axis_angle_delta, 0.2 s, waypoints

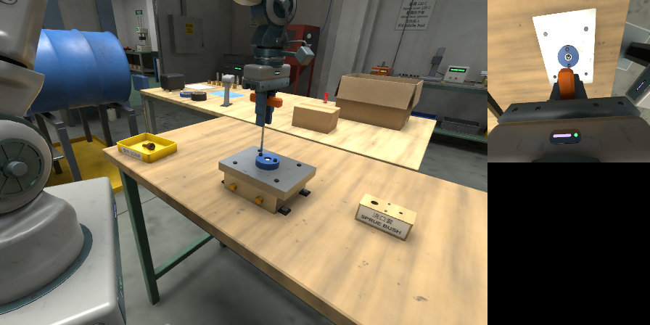R 517 99 182, 0 1 -100, -94 -35 0, 17. Base. Camera 215 -352 342, 43 78 -46, 88 -47 4

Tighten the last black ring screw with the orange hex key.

position: 0.0 0.0 0.1; rotation: 0.00 0.00 1.00 31.0; gripper: 0.0
base: 0.0 0.0 0.0
